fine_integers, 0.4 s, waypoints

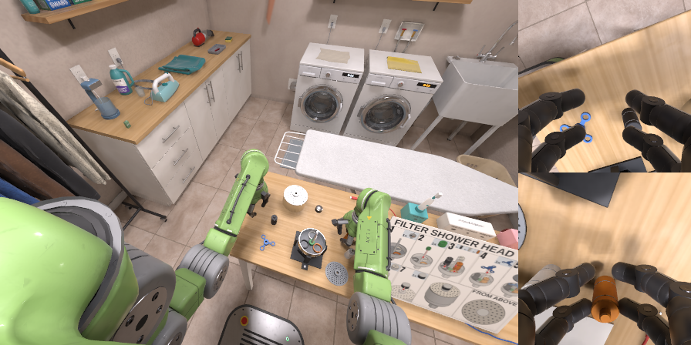R 508 -204 909, 0 0 -100, 93 37 0, 13, tips 18 -15 145, 18 14 145, -18 19 146, -18 -19 146. L 478 164 988, 0 0 -100, 92 -39 0, 34, tips 18 25 147, 18 -25 146, -18 -25 146, -18 25 146. Base. Camera 106 24 1684, 60 20 -77, 32 -95 0
50828,-20366,90925,-17683,-25954,4,1314,1844,-1505,14526,1842,1409,14479,-1842,1897,14607,-1842,-1894,14616,47750,16365,98846,-26148,-17403,-7,3432,1842,2538,14655,1842,-2495,14622,-1842,-2494,14622,-1842,2494,14622,0,0,0

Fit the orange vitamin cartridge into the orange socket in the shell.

49619,-20187,94950,-15637,-27225,15,470,1843,-1658,14681,1842,1712,14701,-1842,1715,14675,-1842,-1715,14685,47765,16359,98841,-26151,-17404,-13,3441,1842,2509,14718,1842,-2525,14629,-1842,-2525,14629,-1842,2525,14629,1,15,1
